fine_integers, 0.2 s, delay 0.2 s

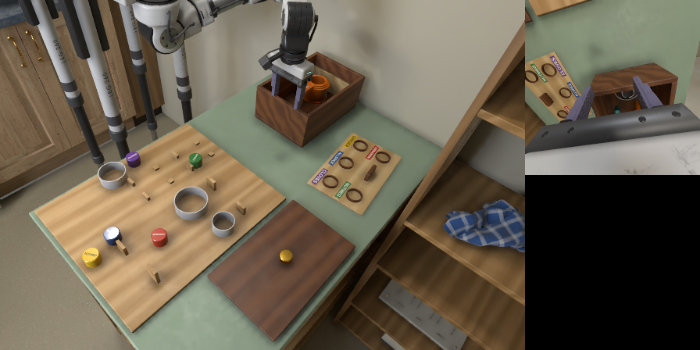R 634 85 167, 0 0 -100, -100 6 0, 70. Base. Camera 1053 -613 770, -37 54 -76, 78 62 7
63406,8541,16740,21519,-22867,66,6992,0,0,0

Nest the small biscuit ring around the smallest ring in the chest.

66148,-2780,15495,21772,-22609,10,6992,-6,0,1
